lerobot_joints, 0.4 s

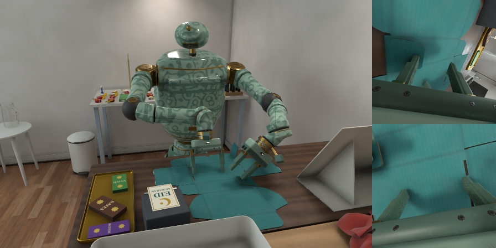R joints 88 19 -90 96 80 -98 110, 570 -40 18, 40 0 -92, 0 -100 0, 107. L joints 83 18 -70 51 130 -79 42, 659 46 48, 1 -70 -72, -1 -72 70, 58. Torso joints 206. Base. Camera 1383 -303 518, -92 19 -34, 21 98 0
{"right_j1.pos": 87.7, "right_j2.pos": 18.9, "right_j3.pos": -90.4, "right_j4.pos": 96.3, "right_j5.pos": 80.0, "right_j6.pos": -98.0, "right_j7.pos": 110.4, "right_grip.pos": 97, "left_j1.pos": 83.2, "left_j2.pos": 18.0, "left_j3.pos": -69.9, "left_j4.pos": 50.9, "left_j5.pos": 129.6, "left_j6.pos": -79.4, "left_j7.pos": 42.5, "left_grip.pos": 53, "t1.pos": 206.4, "forward.pos": 0.0, "left.pos": 0.0, "turn_left.pos": 0.0}

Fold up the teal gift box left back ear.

{"right_j1.pos": 86.5, "right_j2.pos": 18.3, "right_j3.pos": -90.9, "right_j4.pos": 94.5, "right_j5.pos": 79.3, "right_j6.pos": -96.9, "right_j7.pos": 109.5, "right_grip.pos": 97, "left_j1.pos": 87.4, "left_j2.pos": 19.8, "left_j3.pos": -73.7, "left_j4.pos": 53.6, "left_j5.pos": 128.7, "left_j6.pos": -82.2, "left_j7.pos": 48.4, "left_grip.pos": 53, "t1.pos": 205.1, "forward.pos": -0.1, "left.pos": -0.1, "turn_left.pos": 0.0}
